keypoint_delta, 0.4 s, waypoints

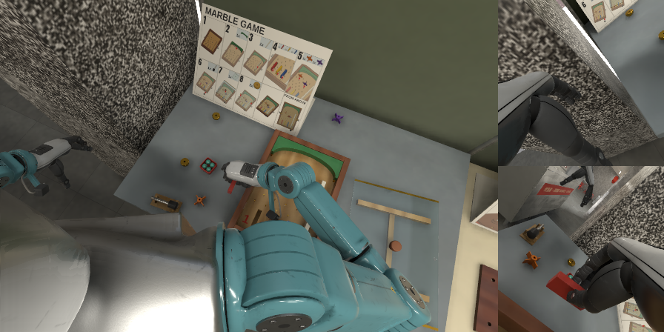R -33 699 257, -21 97 15, -88 -25 41, 7, tips 15 36 124, 21 57 126, 4 58 125. L -473 681 292, 0 100 0, -24 0 -97, 96, tips 15 12 123, 21 -106 124, 4 -106 125. Base. Camera 808, 1 92 40, 100 -1 0

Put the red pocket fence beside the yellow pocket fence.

R559519423496500497508504491t503519492i499487495m500495498 L500500500500500500500500500 B500500500
